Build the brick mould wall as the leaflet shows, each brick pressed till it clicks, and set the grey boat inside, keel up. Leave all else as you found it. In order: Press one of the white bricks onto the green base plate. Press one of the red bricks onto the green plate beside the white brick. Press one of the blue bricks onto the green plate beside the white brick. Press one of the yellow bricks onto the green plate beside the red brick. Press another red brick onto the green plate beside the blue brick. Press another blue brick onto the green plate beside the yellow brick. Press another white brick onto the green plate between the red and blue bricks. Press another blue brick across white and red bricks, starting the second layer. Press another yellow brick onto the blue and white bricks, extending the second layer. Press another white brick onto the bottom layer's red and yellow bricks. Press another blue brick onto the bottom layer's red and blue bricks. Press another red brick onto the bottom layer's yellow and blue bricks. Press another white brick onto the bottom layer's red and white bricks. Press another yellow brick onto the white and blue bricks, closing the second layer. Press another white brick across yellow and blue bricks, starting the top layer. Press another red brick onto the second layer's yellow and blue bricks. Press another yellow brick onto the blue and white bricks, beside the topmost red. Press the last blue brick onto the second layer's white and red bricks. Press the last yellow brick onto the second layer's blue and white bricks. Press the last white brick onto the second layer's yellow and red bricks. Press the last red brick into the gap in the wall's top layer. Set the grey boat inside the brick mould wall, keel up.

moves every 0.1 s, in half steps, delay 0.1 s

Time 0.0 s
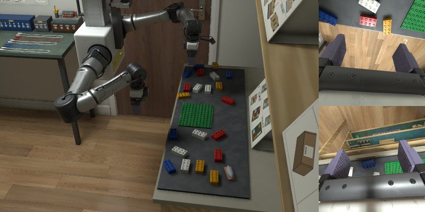C536 R466750598500600500517500599094e395725564 L534732676500600500483500401094e519697755

hold
B505500496
B517500487
B533500475
B546501465
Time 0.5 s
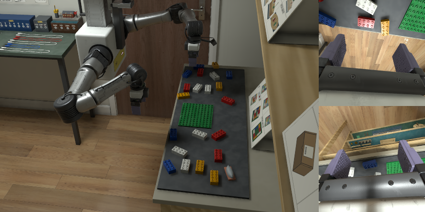C536 R467750596500600500520500598094e395725563 L537733672499600500480500402094e522697753

B552502460
B551504461
B543505467
B530503477
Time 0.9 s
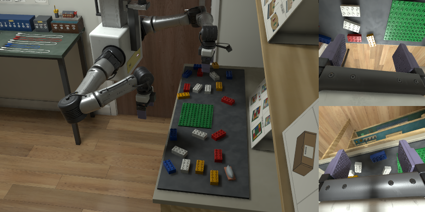C536 R475750587500600500531500595094e399725563 L553732654500600500469500405094e546697737

B513501490
hold
hold
hold
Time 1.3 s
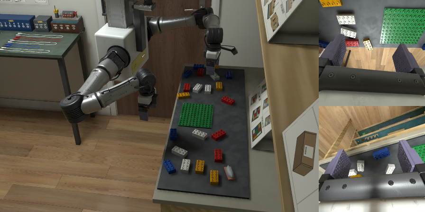C536 R477750585500600500534500594094e401725563 L557732650500600500466500406094e555697731

hold
hold
hold
hold
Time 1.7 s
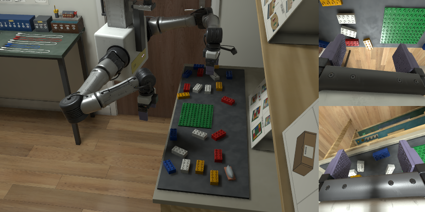C536 R477750585500600500533500594094e401725563 L557732650500600500467500406094e555697731

hold
R501500498
R500500496500502500500
R502500494
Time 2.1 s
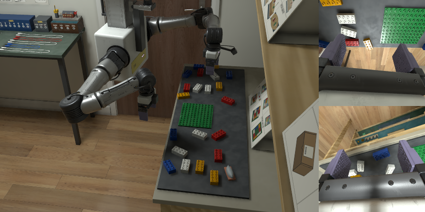C536 R477750585500600500534500594094e401725563 L557732650500600500467500406094e555697731

R503502492501504498500
R505502489501504498500
R504502486503504499500e501510503
R505502484503506499500e502512501
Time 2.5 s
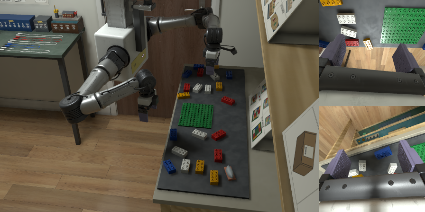C536 R477750583501600501536499593094e401725563 L557732650500600500467500406094e555697731

R505502484501506498500e502512501
R506504483501506498500e502510501
R507504481504506498500e502512501
R508504479504508498500e504514500
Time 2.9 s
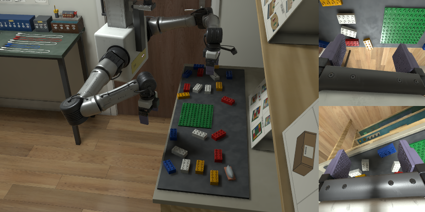C536 R479751579502600502540497591094e401728563 L557732650500600500467500406094e555697731

R509506478504508498500e504514500
R511508479504508498500e507514500
R512508477503506499500e506514499
R512508477503506499500e513516499
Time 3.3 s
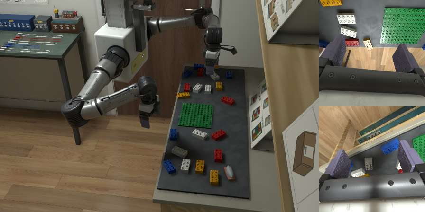C536 R481752574503600505545494589094e402730563 L557732650500600500467500406094e555697731

R515508476502508497500e510516499
R517510477504508498500e513518499
R518510478503506499500e518516497
R521510478503506499500e518516497
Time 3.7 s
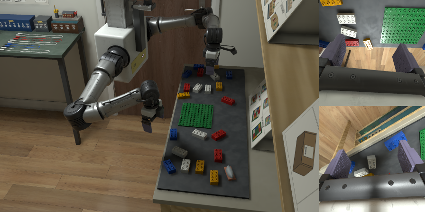C536 R484754569505600508550491586094e404734563 L557732650500600500467500406094e555697731

R521510478503506499500e518514497
R522510481503504499500e521512497
R523508482503504499500e524512496
R526508481e524510496
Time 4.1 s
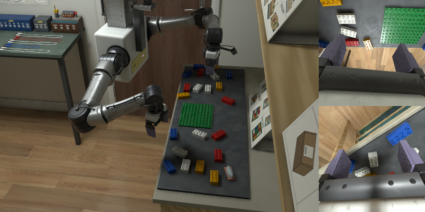C536 R489756565505599510553489584094e408737562 L557732650500600500467500406094e555697731

R526506481500502500500e528510496
R528506482500504500500e531504496
R528504485e527500495
R528502485499502502500e529496495
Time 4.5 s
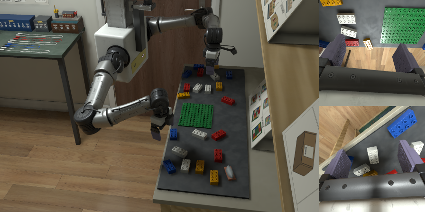C536 R495758560505599510555488583094e414739561 L557732650500600500467500406094e555697731

R527500484e531498496
R527498484497502501500e528498496
R526498485496502502500e524492496
R523496486496502502500e524488496
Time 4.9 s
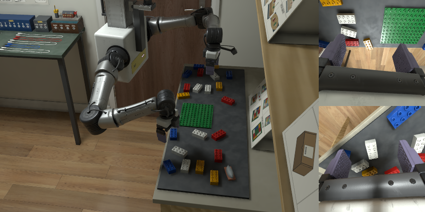C536 R501758557504599509556490582094e421738560 L557732650500600500467500406094e555697731

R523494486e521488497
R520492487496502502500e525488497
R519492488494502501500e523490498
R517492487494500501500e518484497
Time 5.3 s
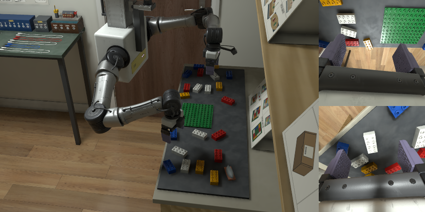C536 R505756554502600506557493582094e426736559 L557732650500600500467500406094e555697731

R515492488496500502500e515486498
R515490488496502502500e520488498
R514490490496502502500e517490499
R511490490494502501500e510490499
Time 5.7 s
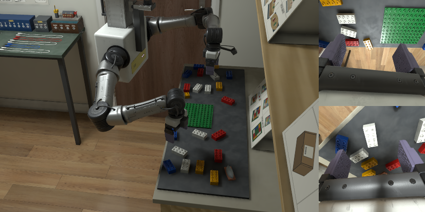C536 R509754551501600503558497581094e430733559 L557732650500600500467500406094e555697731

R508492491e506486499
R506494494497500501500
R503496495
R504498498
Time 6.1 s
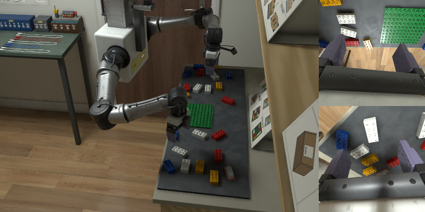C536 R510753550500600501558499581094e432731558 L557732650500600500467500406094e555697731

R504498498
R501498498
hold
hold
hold
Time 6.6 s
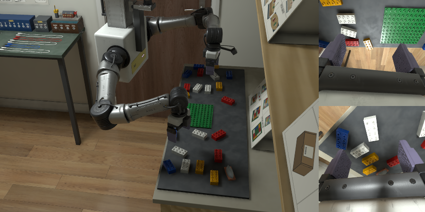C536 R511752549500600501558499581094e433731558 L557732650500600500467500406094e555697731

R500512500499502502460 L499506509500494500460
R500524500497502501460 L498514522500486500460
R502544501498500499460 L494526551500466500460
R500560500500500500500 L492536580500444500500
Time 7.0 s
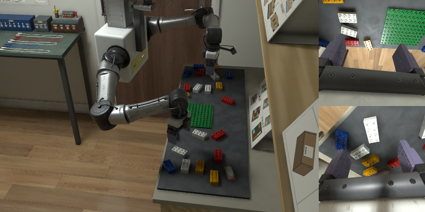C536 R511755549500600500559500581094e433731559 L557734652500600500471500404094e556698733

R499566502 L489546607500428500500
R499558502500500500460 L488552620500418500461
R498540499500500500467 L487558626501412503500
R498522499 L486558628501412503500e502514629
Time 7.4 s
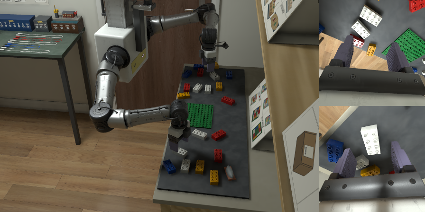C536 R511769549500600500559500581064e431734559 L554745676501600500529499404062e561700755

R501510498e498494499 L487558629502412501500e492514625
L488558627500412500500e483520624
L487560622500416500500e476526620
L486560612502422501500
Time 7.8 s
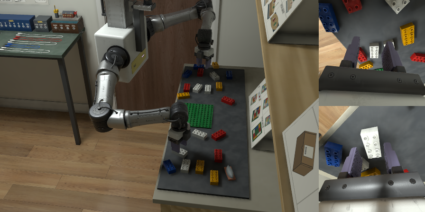C536 R511771549500600500559500581045e430734559 L552757704501600499582499442045e560704782

L491556586502440501500
L494550555500460500500
L497536527500480500500
L499522509
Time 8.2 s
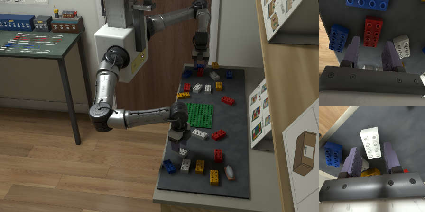C536 R511771549500600500559500581045e430734559 L550769720500600500598500479045e555711800

hold
L500502500500500500500
hold
hold
R500514500
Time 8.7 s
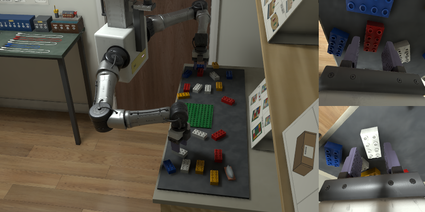C536 R511771549500600500559500581045e430734559 L550771721500600500598500480045e555713802

R502526501
R502530501
R500528500500500500476
R500520500
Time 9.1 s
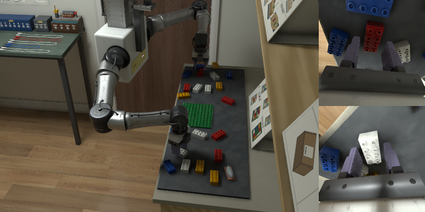C536 R511776549500600500559500581045e430735559 L550771721500600500598500480045e555713802

R500512500
hold
R500502500
hold
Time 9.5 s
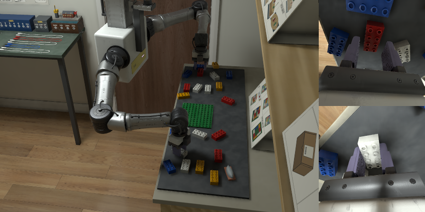C536 R511778549500600500559500581030e430736559 L550771721500600500598500480045e555713802

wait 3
R500492500
R500480500
R500466500
R502460504500496500500
R508466517500484500500
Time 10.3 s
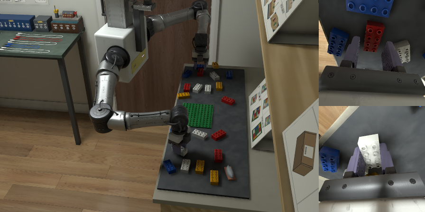C536 R511775549500600500559500581030e430735559 L550771721500600500598500480045e555713802

R519474533500470500500
R531486555500450500500
R541496573500434500500
R545502583500424500500
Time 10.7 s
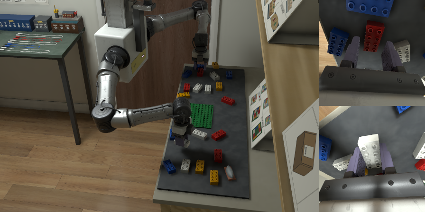C536 R515768556500600500539500592030e434735559 L550771721500600500598500480045e555713802

R548502585500422500500
R550500586500420500500
R549500588500420500500e564510514
R549500588502420501500e565508517
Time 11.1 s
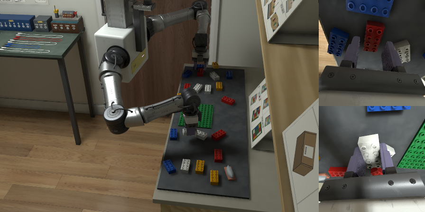C536 R525768574500600499482501598030e447739561 L550771721500600500598500480045e555713802

R547500586502420501500e567510521
R548500585500422500500e569510525
R548502585500422500500e568492524
R547504584500424500500e565486524
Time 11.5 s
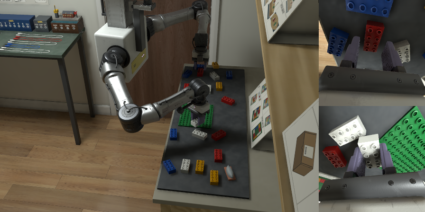C536 R536768593500600500429500570030e462741565 L550771721500600500598500480045e555712802

R542506576500430500500e565492529
R532512558500446500500e546504524
R520516539501464498500
R510516518501482498500
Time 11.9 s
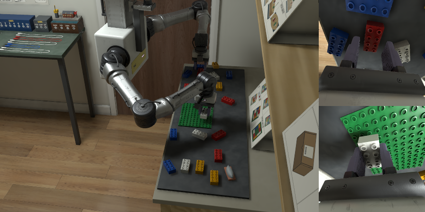C536 R545770609500600499404500527030e475739571 L550771721500600500598500480045e555713802

R502512504500494500500
hold
R500502500
hold
